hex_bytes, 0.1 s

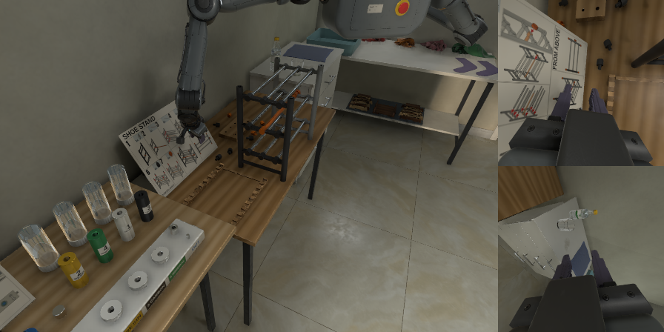R 576 394 1712, -66 50 56, -40 -87 30, 40. L -211 684 1060, 1 86 51, 81 29 -51, 36. Base. Camera 862, 0 62 78, 100 0 0

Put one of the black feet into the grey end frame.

8008008008008008009358028308687A97917979E6800800800
